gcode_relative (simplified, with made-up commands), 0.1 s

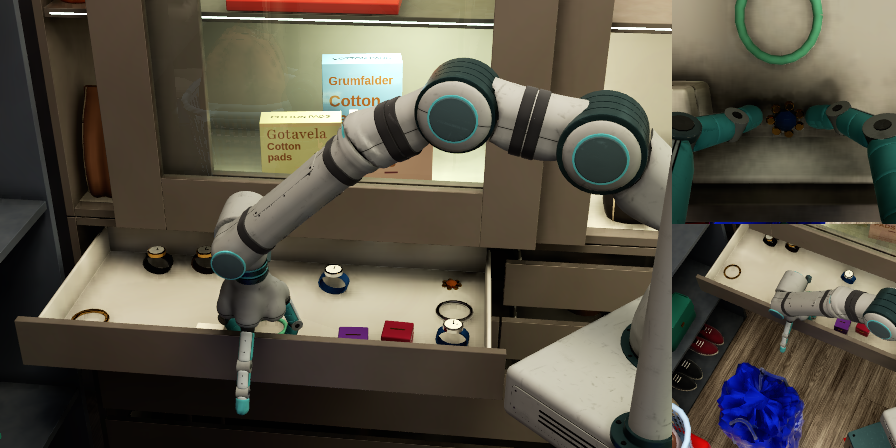R 625 307 16, 10 -10 -99, -96 -26 -7, 117, tips 0 -34 179, 29 17 179, -118 68 160. Camera -565 1025 1017, 71 -53 -48, -60 -80 -1

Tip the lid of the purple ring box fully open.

G91 G1 X0.0 Y0.0 Z0.0 A0.0 B0.0 C0.0 S115.8
M100 (thumb) 0.0 1.2 1.0
M100 (index) -0.3 -1.0 1.3
